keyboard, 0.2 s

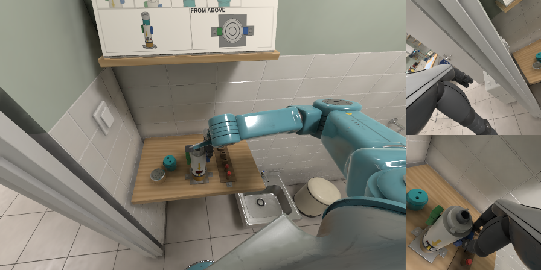R 22 445 354, 0 100 -3, -12 3 99, 6, tips 15 31 124, 16 58 126, 7 45 63. L -366 97 -18, 0 100 0, 47 0 -88, 96, tips 15 12 123, 21 -106 124, 4 -106 125. Base. Head -28 45. Camera 605, 0 71 70, 100 0 0

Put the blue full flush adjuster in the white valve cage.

R> thumb -2 -22 6 index -3 26 7 middle -1 -1 23
